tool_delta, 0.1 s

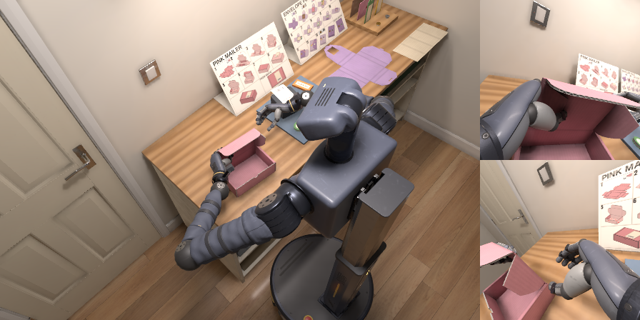R -22 1230 1044, -57 50 -65, -79 -12 60, 42, tips 15 18 125, 21 75 125, 4 75 125, -13 76 122, -27 78 109. L -172 1225 896, 50 46 73, 71 27 -65, 0, tips 16 -42 122, 20 -56 123, 4 -55 123, -12 -56 122, -27 -59 110. Base. Camera 2184, -9 82 57, 99 11 0

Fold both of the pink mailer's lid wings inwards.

R502500503498498500501t500500500i500502500m500501500r500501500l500501500 L499500501500499500500t496479490i500509496m501509495r500500500l500499500 B500500500
